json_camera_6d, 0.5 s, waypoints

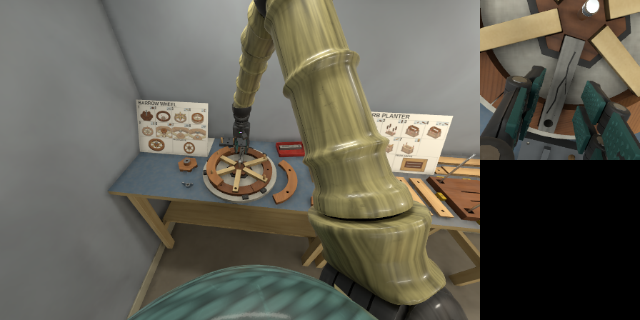R 8 -63 905, 0 74 68, -99 -8 9, 42. Base. Head -24 43. Camera 645, 0 -73 -68
{"arm": {"position": [0.008, -0.063, 0.905], "rotation": [-0.115, 0.673, -0.730, -0.993, -0.076, 0.087], "gripper": 0.042}, "base": [0.000, 0.000, 0.000], "head": [-0.424, 0.748]}

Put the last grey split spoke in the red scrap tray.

{"arm": {"position": [0.008, -0.034, 0.935], "rotation": [-0.116, 0.675, -0.728, -0.993, -0.077, 0.088], "gripper": 0.042}, "base": [0.000, 0.000, 0.000], "head": [-0.419, 0.747]}
